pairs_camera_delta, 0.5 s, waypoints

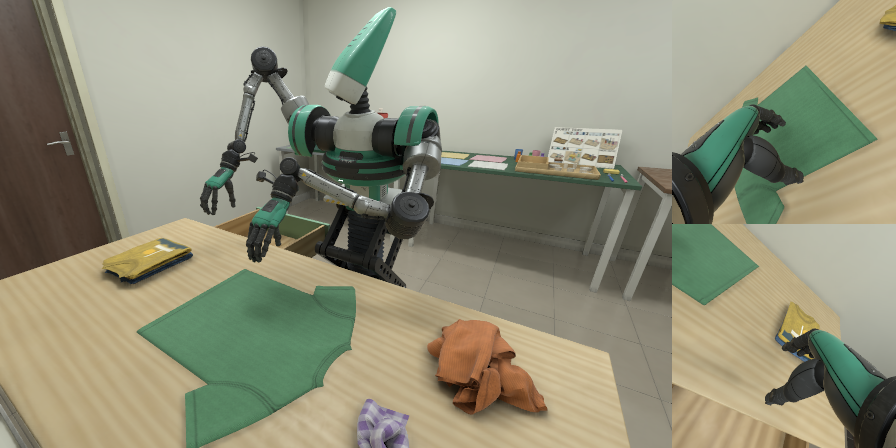R -404 -62 1111, 1 92 38, -54 33 -78, 79, tips 15 4 127, 21 95 127, 4 101 126, -12 101 122, -28 101 104. L -189 65 841, 0 92 38, 54 -32 78, 83, tips 15 -1 126, 21 -97 126, 4 -102 125, -12 -101 122, -28 -101 104. Base. Camera 1286, -1 -92 -38

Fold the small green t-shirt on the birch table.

R: position x=+33 y=+45 z=-47 rotation rx=-0.4 ry=-0.5 rz=+0.0 grip=+1 thumb thumb_x=+0 thumb_y=-3 thumb_z=-2 index index_x=+0 index_y=-2 index_z=-2 middle middle_x=+0 middle_y=-5 middle_z=-1 ring ring_x=+0 ring_y=-5 ring_z=+0 little little_x=+0 little_y=-5 little_z=+3 | L: position x=+52 y=+21 z=+1 rotation rx=+0.1 ry=+0.1 rz=-0.2 grip=-5 thumb thumb_x=+0 thumb_y=+1 thumb_z=-1 index index_x=+0 index_y=+4 index_z=-1 middle middle_x=+0 middle_y=+7 middle_z=+0 ring ring_x=+0 ring_y=+8 ring_z=+0 little little_x=+0 little_y=+7 little_z=+3
